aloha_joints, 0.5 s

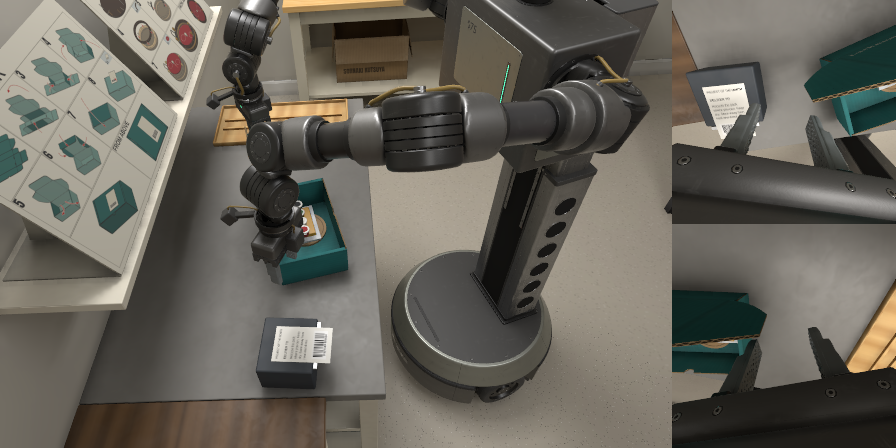R joints 111 23 -126 87 -64 21 -38, 588 -242 182, 0 0 -100, 18 -98 0, 55. L joints 110 12 -128 74 -61 27 -68, 630 174 191, 2 -2 -100, -66 -75 0, 54. Torso joints 753. Base. Camera 677 764 943, -17 -65 -74, -95 32 -6
[1.918, 0.202, -2.229, 1.294, -1.058, 0.475, -1.183, 0.49, 1.936, 0.401, -2.197, 1.521, -1.109, 0.361, -0.659, 0.50, 0.753, 0.000, 0.000, 0.000]

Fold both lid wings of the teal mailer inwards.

[1.905, 0.149, -2.236, 1.169, -1.116, 0.538, -1.348, 0.53, 1.947, 0.400, -2.203, 1.417, -1.147, 0.416, -1.224, 0.53, 0.753, 0.000, 0.000, 0.000]
